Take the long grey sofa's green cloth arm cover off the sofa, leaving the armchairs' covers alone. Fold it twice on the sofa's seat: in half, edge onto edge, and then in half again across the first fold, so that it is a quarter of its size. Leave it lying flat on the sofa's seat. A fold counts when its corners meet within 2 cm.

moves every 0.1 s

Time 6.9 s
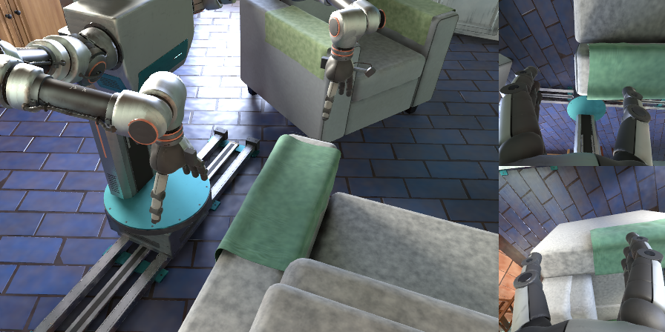C542 R461664405500600500545500589126t500425645i523574647m500574647r477574647e379593409 L562674509500600500455500410126t500576645i523426647m500426647r477426647e540613589

hold
Li500498499r500498499
Li500490495r500490495
Li500486493r500486493
Li500480489r500480489
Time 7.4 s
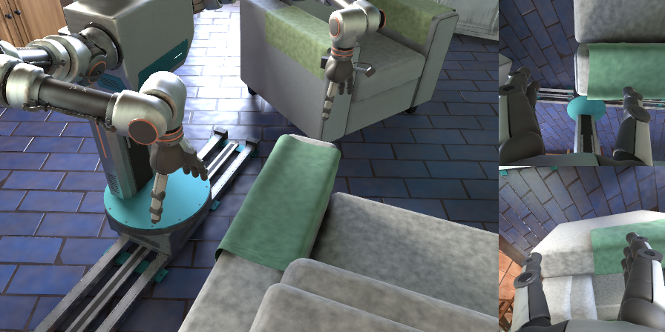C542 R461664405500600500545500589126t500425645i523574647m500574647r477574647e379593409 L562674509500600500455500411126t500576645i523416642m500426647r477416642e540613589

Li500484491r500484491
Li500487491r500487491
Li500491492r500491492
hold
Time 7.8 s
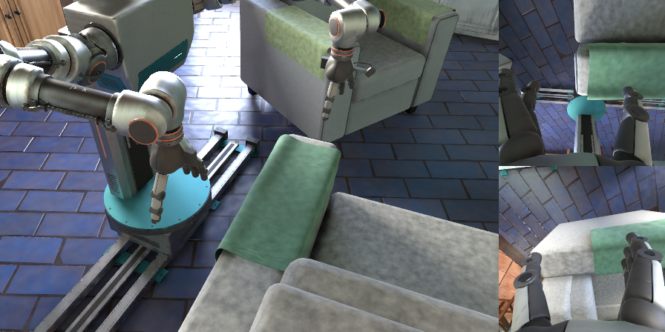C542 R461664405500600500545500589126t500425645i523574647m500574647r477574647e379593409 L562674509500600500455500411126t500576645i523401633m500426647r477401633e540613589

hold
Ri500503499r500503499
Ri500511495r500511495 Li500499500r500499500
Ri500517491r500517491
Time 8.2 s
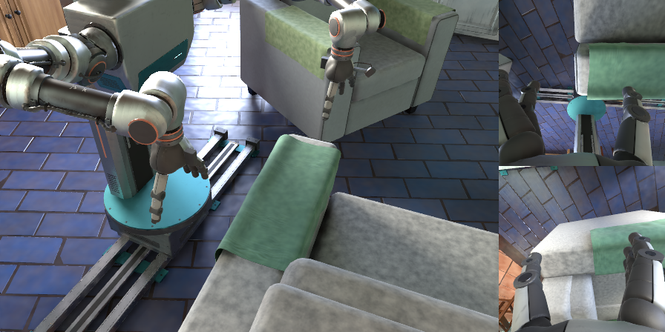C542 R461664405500600500545500589126t500425645i523577646m500574647r477577646e379593409 L562674509500600500455500411126t500576645i523397629m500426647r477397629e540613589

Ri500519489r500519489
Ri500514491r500514491
Ri500512491r500512491
Ri500509493r500509493
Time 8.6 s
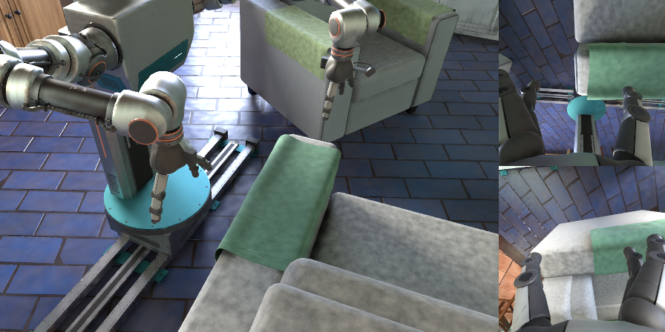C542 R461664405500600500545500589126t500424645i523597633m500574647r477597633e379593409 L562674509500600500455500411126t500576645i523397629m500426647r477397629e540613589

hold
Ri500504497r500504497
B500495501
B500482505
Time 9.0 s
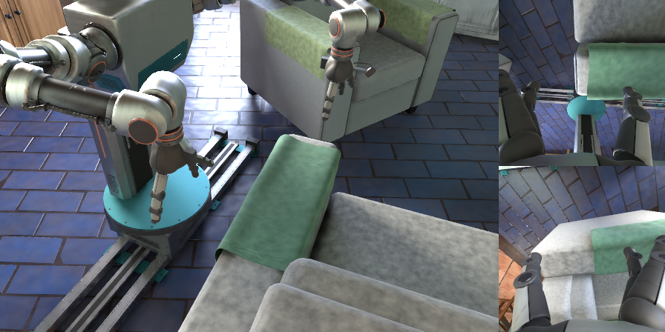C542 R461664405500600500545500589126t500424645i523603629m500574647r477603629e379593408 L562674509500600500455500410126t500576645i523397629m500426647r477397629e540613589

B500466510
B500454513
B499450514
B498454513
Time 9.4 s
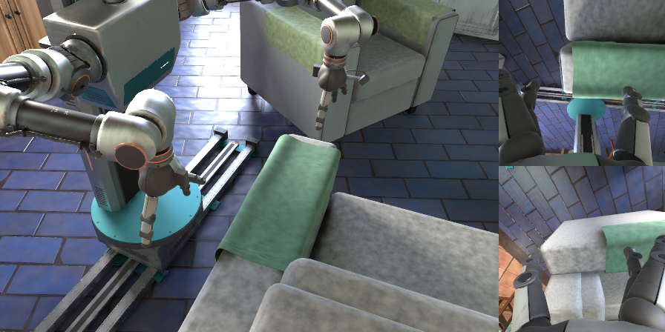C542 R459664390500600500542500591126t500424645i523603629m500574647r477603629e377593391 L556674498500600500459500409126t500576645i523397629m500426647r477397629e531613577

B499465511
B500480506
hold
hold
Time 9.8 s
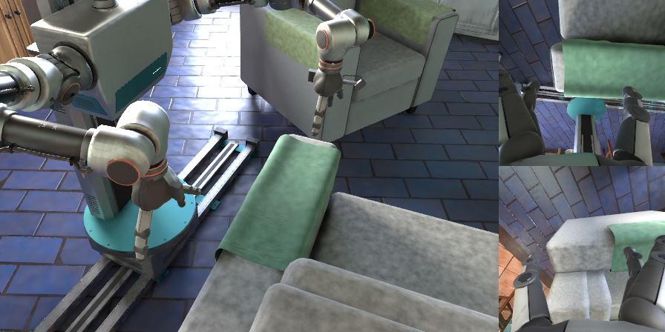C542 R457664382500600500540499592126t500424645i523603629m500574647r477603629e375593382 L552674492500600500461500408126t500576645i523397629m500426647r477397629e525613571

hold
hold
hold
hold
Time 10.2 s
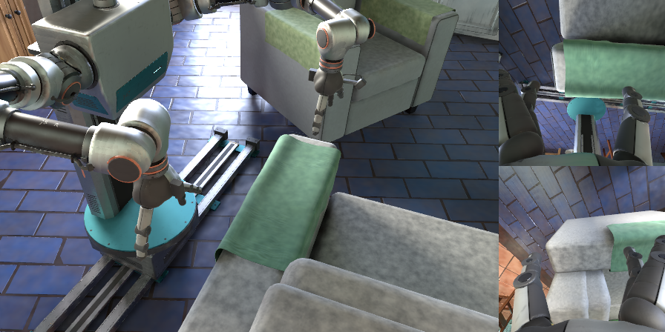C542 R457664383500600500540500592126t500424645i523603629m500574647r477603629e375593382 L552674492500600500460500408126t500576645i523397629m500426647r477397629e526613571

hold
hold
hold
R498506501499501499500t500503500m500498500 L499500500499499500500t500497500m500503500
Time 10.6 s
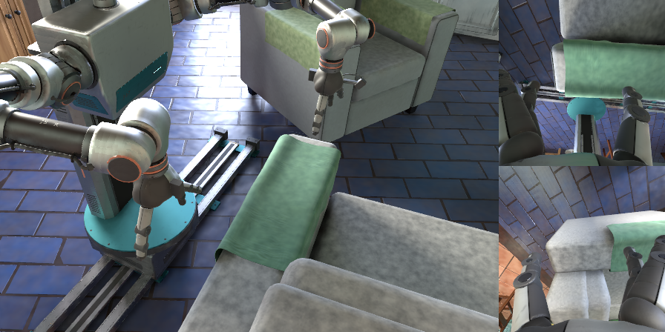C542 R457664383500600500540500592126t500425645i523603629m500574647r477603629e375593382 L552674492500600500461500408126t500575645i523397629m500426647r477397629e526613571

R497513502498502497500t500508500m500492500 L498500501498498500500t500492500m500509500
R495523503497503493500t500512500m500488500 L497501502497497501500t500488500m500512500
R493531506497504490500t500511500m500489500 L496501502496496502500t500489500m500511500
R494537511496504487500t500509499m500489499 L495501503494495502500t500491500m500511500
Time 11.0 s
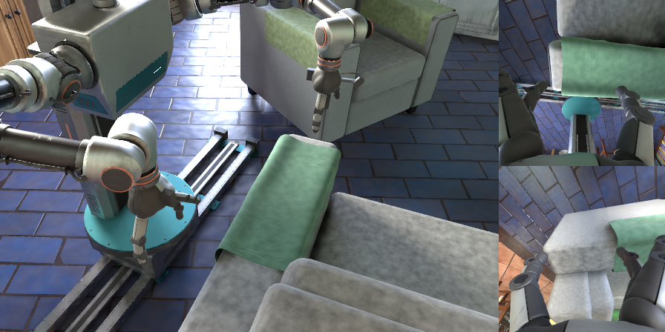C542 R455675385512599495545499589107t500436645i523603629m500561647r477603629e369599380 L551674493498600494466494406107t500564645i523397629m500439647r477397629e526614575

R497539514496504485500t500507499m500489499e474539492 L495501503493494502500t500493500m500511500
R501535518498504483500t500506500m500489500 L495502504493494502500t500494500m500511500
R504530520499503483500t500506500m500488500 L495502504494494502500t500494499m500511500
R506523519500501484500t500507500m500487500e479548498 L495501503494494501500t500493499m500511500
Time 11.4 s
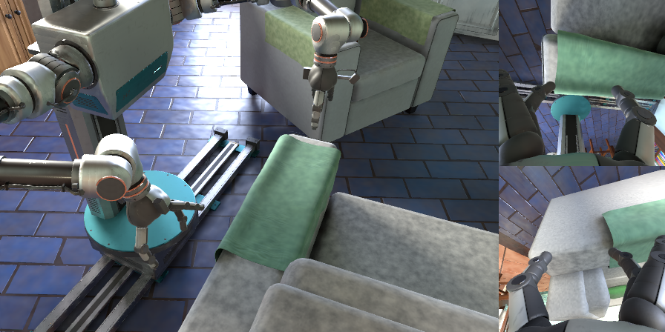C542 R457690393535593490548491587087t500443645i523603629m500548647r477603629e359617378 L548675494497599484475484405087t500557645i523397629m500452647r477397629e527616583

R507516518501500485500t500508500m500488500e484534501 L495501502494495501500t500492499m500511500
R508514518503499485500t500509500m500488500e491504503 L495501503494495502500t500492500m500512500
R509513519504499484500t500509500m500488500e495484503 L495502504494495502500t500491500m500512500
R508512518505498484500t500509500m500489500 L495502504494494502500t500491500m500512500
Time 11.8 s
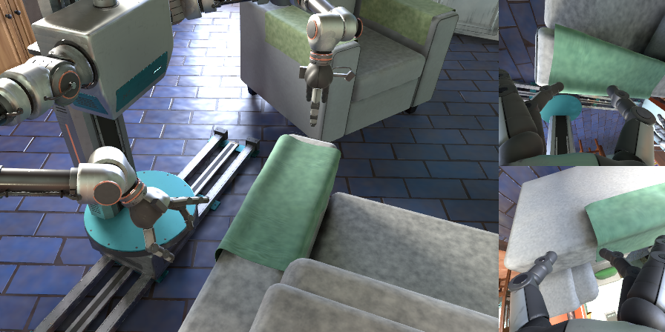C542 R461695400554584494544478587067t500450645i523603629m500535647r477603629e354622378 L546675495496597476481476405069t500550645i523397629m500464647r477397629e528617590

R506511516506498484500t500509500m500495500 L494502503493494502500t500491500m500505500
R504511513508497483500t500509500m500496500 L494502503493494502500t500491500m500505500
R501511510509497484500t500510500 L494502504493494502500t500491500
R498511505510497485500t500511500 L494501503493494502500t500488500
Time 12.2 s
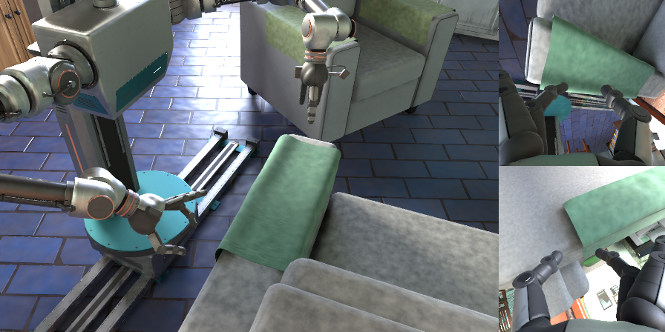C542 R463700407575566506531457584050t500461645i523603629m500529647r477603629e352619379 L543676497496594465492465407050t500539645i523397629m500471647r477398629e527620597

R495511502511498486500t500502499m500496499 L494502503493494502500t500498500m500504499
R493510501512499486500t500510498i500497503m500482495r500497503 L494502503493493502500t500489498i500502502m500518495r500502502
R494508501513499486500t500504500i500500499m500501500r500500499e496509500 L494502504493493502500t500497500i500500499m500500499r500500499
R495507502513500487500t500505500m500504501e502508498 L494501503493494502500t500494499i500500499m500504499r500500499
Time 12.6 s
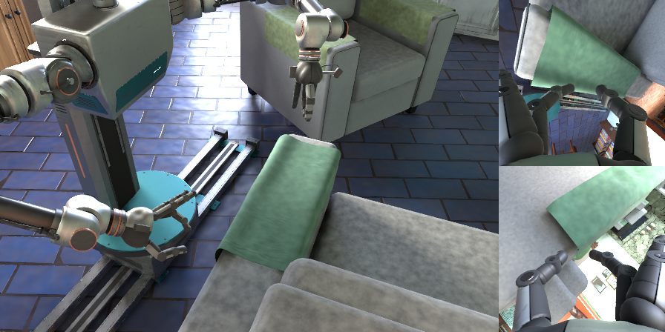C542 R461704408586547518519436575035t500469645i523601631m500521645r477601631e350621380 L541677498498589455503455411034t500531645i523399631m500479645r477399631e526623605

R496506501512502487500i500501499r500501499 L494502503493494502500t500498500m500491502
R497503503512503486500 L494502504493494502500i500496496r500496496
R499501504512504486500i500502498r500502498 L493501504493494502500i500496496r500496496
R501501504512505487500i500503497r500503497 L494502503493494502500i500496496r500496496
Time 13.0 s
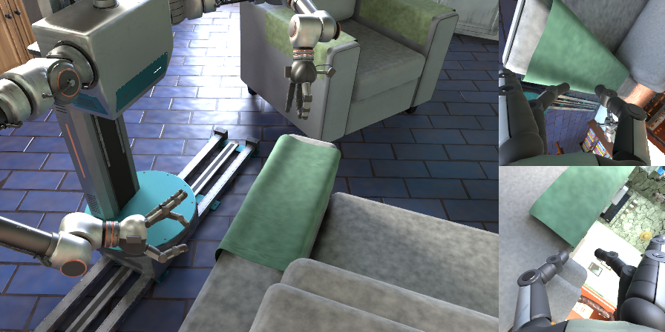C542 R460704409594527521509423563040t500470645i523600631m500527646r477600631e350628379 L538677499500585447512447416039t500530644i523401632m500473646r477401632e525626612

R502500505512505487500i500503497r500503497 L494503503493494502500
R502499506512506487500 L494502503493494502500
R502499507511507487500 L494502504493494502500
R503499507511508487500 L494502503494494502500i500496496r500496496
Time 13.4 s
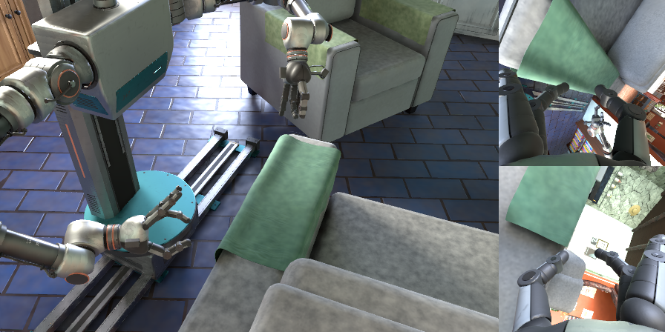C542 R461703412599503514496411546040t500470645i523600632m500528646r477600632e351639379 L536678501503578437522438424040t500530644i523402633m500472646r477402633e523628619

R503500506511509488500 L493502503494494502500
R503500505511510488500 L493502503493494502500
R502501506511510489500 L494502504493494502500
R502502507511511490500 L494502504493494502500i500496496r500496496e494501513
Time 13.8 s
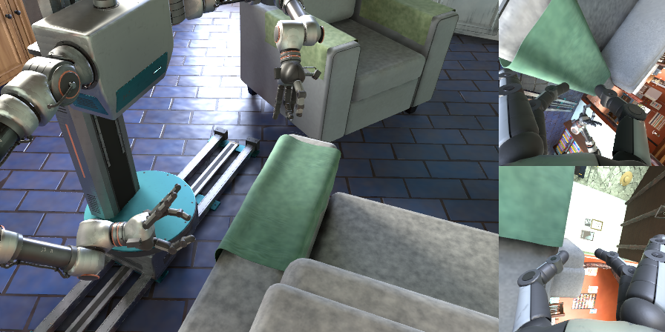C542 R462703414599485498486406532040t500470645i523600632m500528646r477600632e352654381 L533679502508571430531432433040t500530644i523402633m500472646r477402633e521630624

R501503507512511491500 L494502503493494502500
R501504507512512492500 L493501503493494502500
R500505507511513493500 L494501503493494502500
R499507508511512494500 L494503503494494502500i500494494r500496496
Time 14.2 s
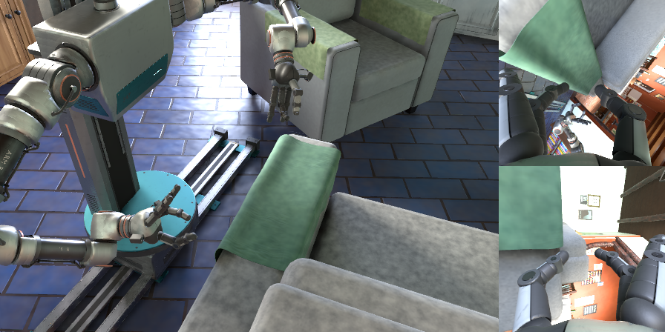C542 R462704416595476479480404520040t500470645i523600632m500528646r477600632e353671386 L531679503512565425538427443040t500530644i523402633m500472646r477402633e518631629

R499507507510511495500 L495503503495495501500
R499506506508509496500 L495502502495496501500
R500504505506507497500 L497501501496497501500i500496496
R500503503503504499500 L498500501r500496496
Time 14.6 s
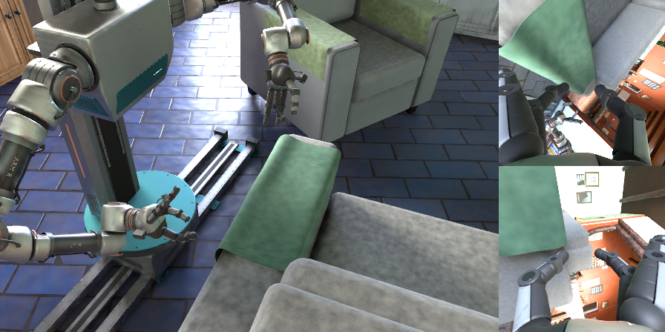C542 R462707418589474463477403511040t500470645i523600632m500528646r477600632e354682392 L529680504516559421543424451040t500530644i523401632m500472646r477402634e517632632

L499500500500499500500
L500500500
hold
Li500496496
L499500499499500501500r500496496
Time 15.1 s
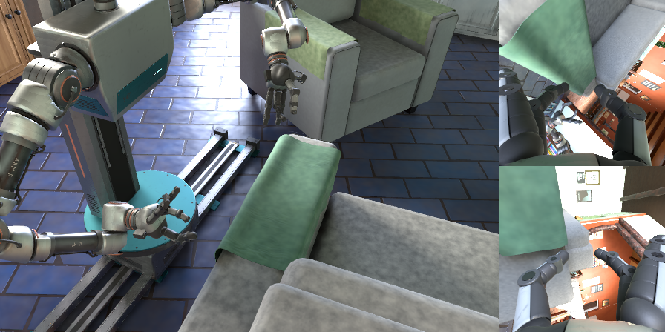C542 R462707418589474462477403510040t500470645i523600632m500528646r477600632e354683393 L528680504516559421543424452040t500530644i523402633m500472646r477403634e517632632

L497501497498500502500
L495502494496499504500
L492503490494499508500i500496496
L489505487491499511500r500496497
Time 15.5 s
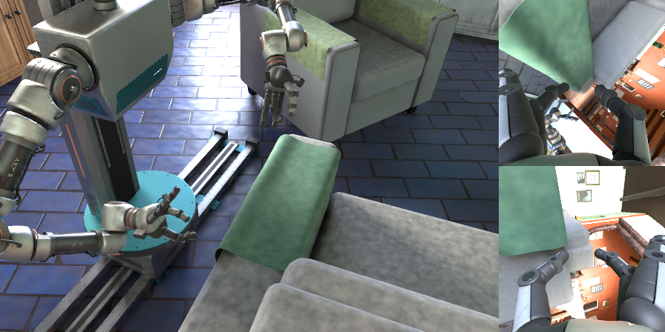C542 R462707418589474462477403510040t500470645i523600632m500528646r477600632e354683393 L526681501513556418549424456040t500530644i523402633m500472646r477403634e517635631

L486505485489498513500
L485505484488497514500
L484504485488497515500i500496496r500496496
L485503486488497515500
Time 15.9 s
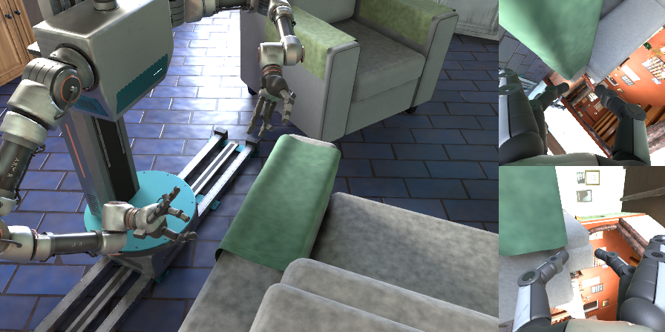C542 R462707418589474462477403510040t500470645i523600632m500528646r477600632e354683393 L520683494506543410566431471040t500530644i523402633m500472646r477400632e518642628

L486503487488497515500r500496497e501516494
L487503488488498515500e500515493
L488502489489497515500i500496496e503512493
L489501491489497515500e502506492
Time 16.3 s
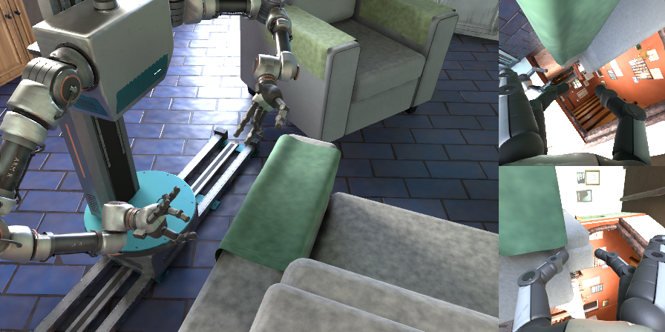C542 R462707418589474462477403510040t500470645i523600632m500528646r477600632e354683393 L515683489502530405580442483040t500530644i523402633m500472646r477398630e519648626

L488501491489497515500e502510493
L490500492489497515500e498520495
L492500494489496515500i500496496e496522496
L492501495489496516500e497519496
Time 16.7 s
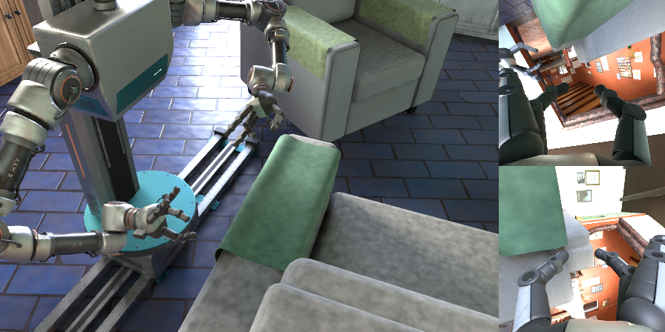C542 R462707418589474462477403510040t500470645i523600632m500528646r477600632e354683393 L510683486502515401592461496040t500530644i523403634m500472646r477397629e518655623

L493501496489497516500e496520495
L494501497489497515500e496519496
L495500498489496515500i500496497e496518496
L495500499489496515500
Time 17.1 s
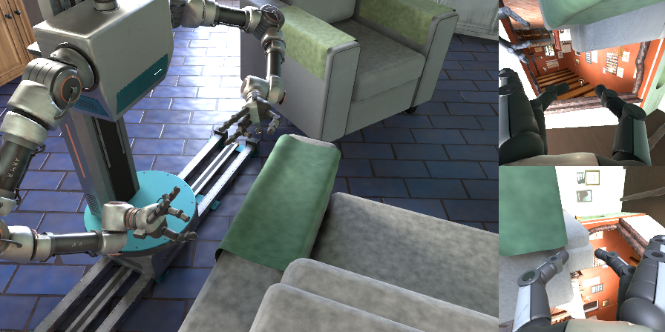C542 R462707418589474462477403510040t500470645i523600632m500528646r477600632e354683393 L507683484506498400599487507040t500530644i523403634m500472646r477397629e517663621

L496501500489496515500
L497502501490496516500i500496496
L498502502490495516500
L498502503489495515500i500496497
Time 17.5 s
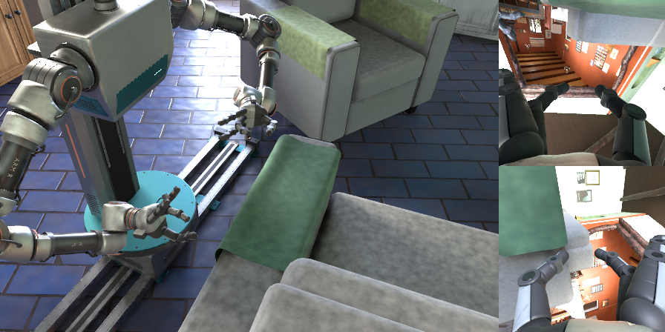C542 R462707418589474462477403510040t500470645i523600632m500528646r477600632e354683393 L506683484515485402598512513040t500530644i523401632m500472646r477397629e514672620

L499502504489495515500
L500503505489495515500
L500505506489495515500i500499499
L501505507489495515500e491516497
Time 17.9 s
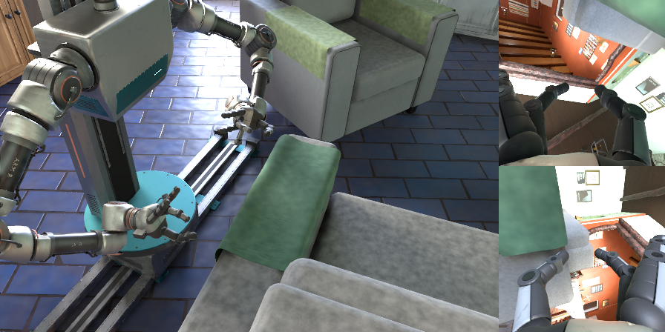C542 R462707418589474462477403510040t500470645i523600632m500528646r477600632e354683393 L506684486525475406593534516040t500530644i523397629m500472646r477397629e510680619

L501506509489495515500e490516497
L501507510489494514500e488518498
L501507511489494514500e487519498
L501508511489494514500e486518498
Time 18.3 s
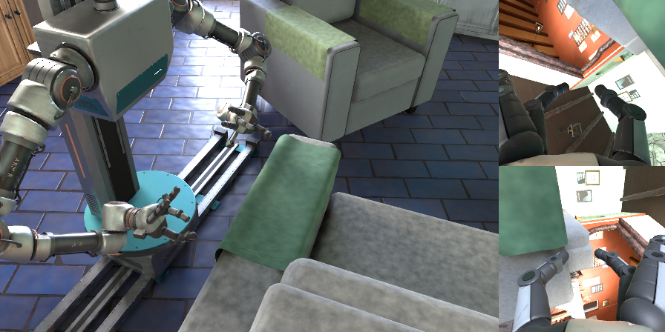C542 R462707418589474462477403510040t500470645i523600632m500528646r477600632e354683393 L507687491541467415579559515040t500530644i523398629m500472646r477397629e505687619

L501509513489493514500e485518498
L501510514489493514500
L501511515488493514500
L500512516488492514500
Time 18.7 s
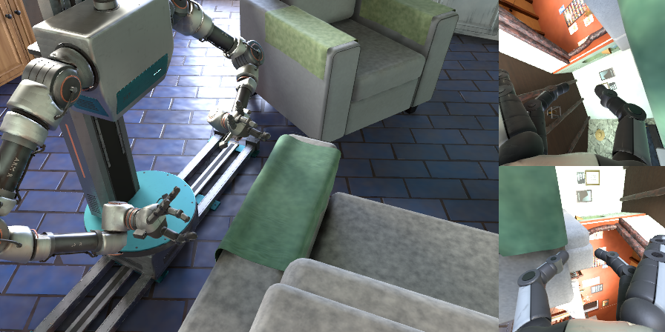C542 R462707418589474462477403510040t500470645i523600632m500528646r477600632e354683393 L508691498556464425563577511040t500530644i523398629m500472646r477397629e498695619

L499513517489492513500
L499514519489491513500
L498515520489491513500
L497516521488491513500
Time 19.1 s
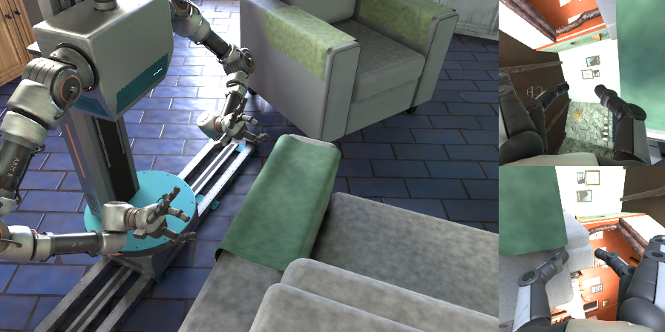C542 R462707418589474462477403510040t500470645i523600632m500528646r477600632e354683393 L508697506572466439545589504040t500530644i523398629m500472646r477397629e490702620

L496517522488490512500e481515499
L495516522489490511500
L495514520491491510500
L496512516493492508500
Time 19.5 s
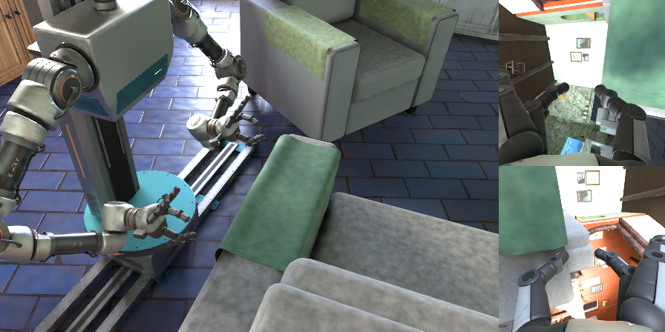C542 R462707418589474462477403510040t500470645i523600632m500528646r477600632e354683393 L507704515583470453531595495040t500530644i523398629m500472646r477397629e482708620

L496509511495494505500
L497506507496497503500
hold
L500501501500499501500
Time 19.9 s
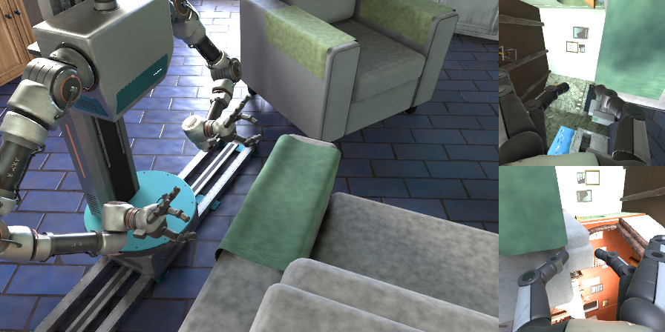C542 R462707418589474462477403510040t500470645i523600632m500528646r477600632e354683393 L505707520588474461524596489040t500530644i523398629m500472646r477397629e478710620

hold
L500500500500500500500
R500501500 L500501500
R500507500e500508501 L500507500e502506499
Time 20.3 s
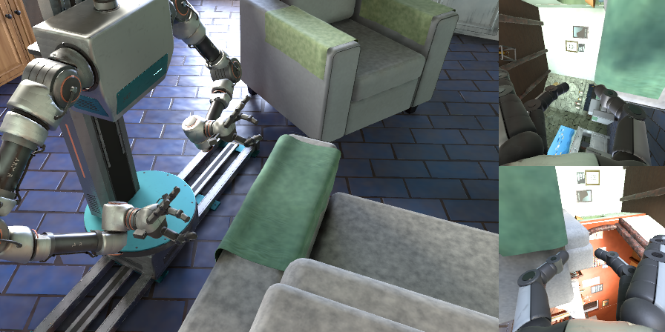C542 R462707418589474462477403511040t500470645i523600632m500528646r477600632e354683393 L505707520589474462524597490040t500530644i523398629m500472646r477397629e478710620

R500515500e500517501 L500515499e502515499
R500522500e501522501 L501522499e500521500
R500526500e501524501 L500525500e499522500
R500524500e501524501 L500524500e500521500
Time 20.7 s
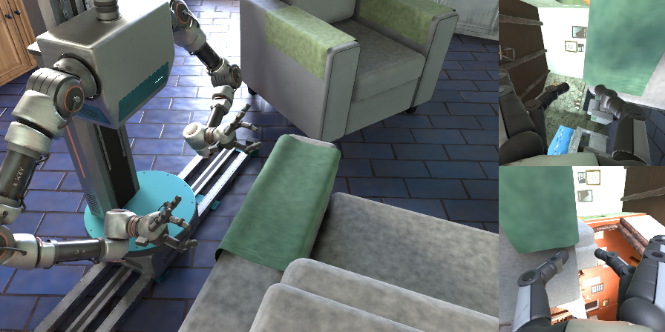C542 R462716418589474462477403510040t500470645i523600632m500528646r477600632e354692393 L505716520589474462524597490040t500530644i523398629m500472646r477397629e478718620

R500521500e500522500 L500522500e500521500
R500518500e500520499 L500518500e500520501
R500512500e500516498 L500512500e501517501
hold
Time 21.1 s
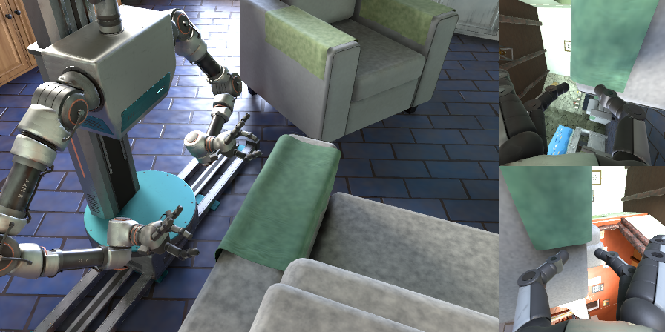C542 R462724418589474462477403510040t500470645i523600632m500528646r477600632e354700393 L505724519589474462524597490040t500530644i523398629m500472646r477397629e478727620

hold
hold
hold
hold
hold
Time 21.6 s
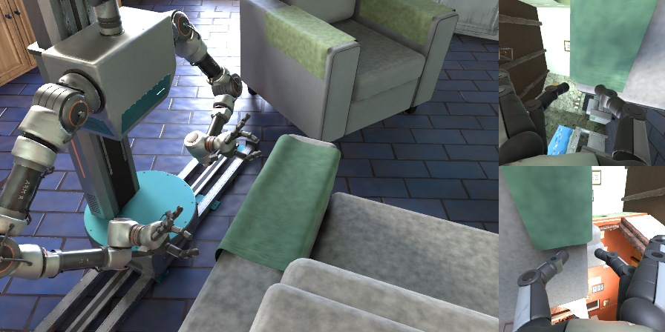C542 R462724418589474462477403511040t500470645i523600632m500528646r477600632e354701393 L506724519589474462524597490040t500530644i523398629m500472646r477397629e478727620

Re509496494
Re516493490
R500500499e517493491
Re516493491
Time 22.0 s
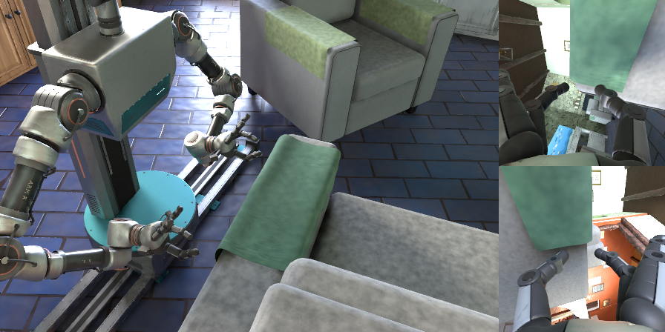C542 R462724419589474462477403510040t500470645i523600632m500528646r477600632e359698389 L506724519589474462524597490040t500530644i523398629m500472646r477397629e478727620

Re516493492
Re513495494
hold
hold
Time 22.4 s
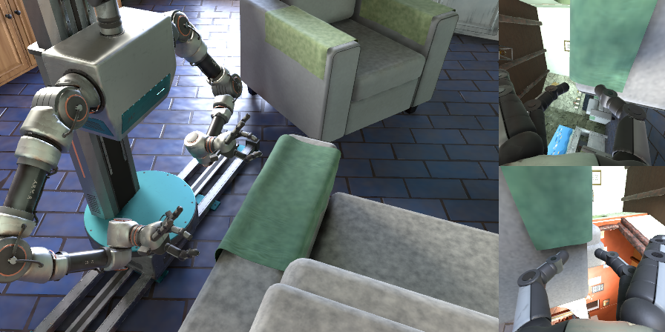C542 R462724418589474462477403510040t500470645i523600632m500528646r477600632e363696386 L505724519589474462524597490040t500530644i523398629m500472646r477397629e478727620

hold
R501504500500500498500 L501503500499500498500
R503509500499500496500 L502507499499500496500
R505514501498501494500 L504513498498500494500
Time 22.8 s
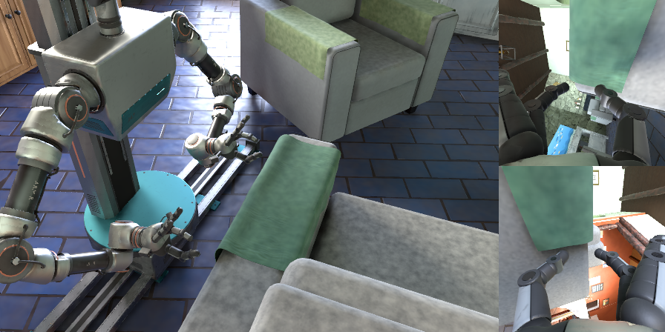C542 R462726418588471463474404511040t500470645i523600632m500528646r477600632e364698387 L506726519588471462527596489040t500530644i523398629m500472646r477397629e478727619

R507519500496501491500 L506518497496500492500
R510525501495500489500 L508522496495500489500
R512529501495500488500 L509525495495500488500
R512530500495500487500e526530521 L510526496495500487500
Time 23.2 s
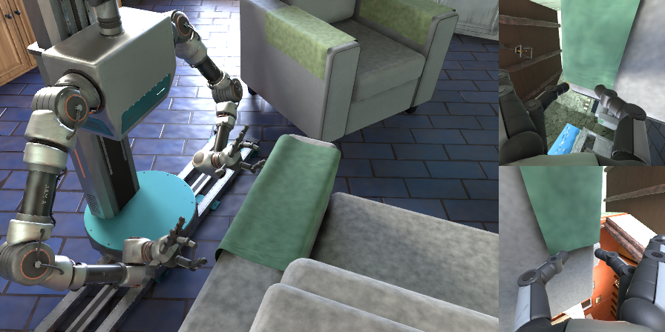C542 R466736419582455464459411518040t500470645i523600632m500528646r477600632e372710394 L509735518582455465541589482040t500530644i523398629m500472646r477397629e479730613

R512529500495500487500 L510526496495500488500
R511526501496500489500 L508523496496500489500
R509522501496501491500 L507519497496500491500
R506515500497501493500 L505513497497500494500
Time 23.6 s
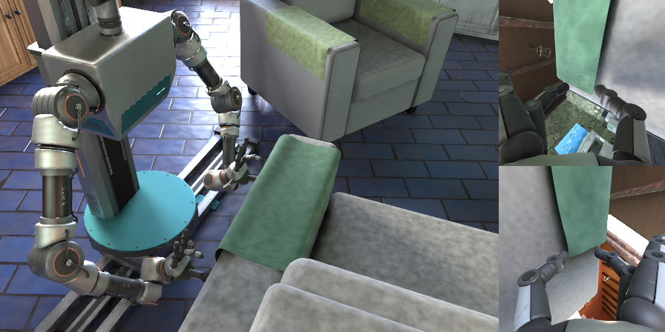C542 R471747419572439468444421524040t500470645i523600632m500528646r477600632e383721404 L512744516573439469556579476040t500530644i523398629m500472646r477397629e478733603

R504510500499500496500 L503509498499500496500
R502505500
L500501500500500500500
L500500500
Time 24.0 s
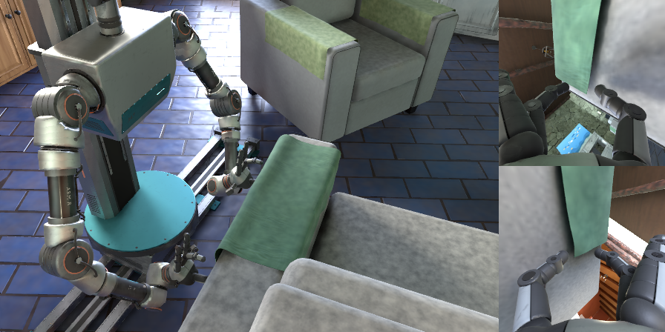C542 R472750419570436469441423525040t500470645i523600632m500528646r477600632e385724407 L513746516570436469559577475040t500530644i523398629m500472646r477397629e478734600

hold
hold
R502501499 L502500500
R505501497 L503500499
R508501494 L505500497500499500500
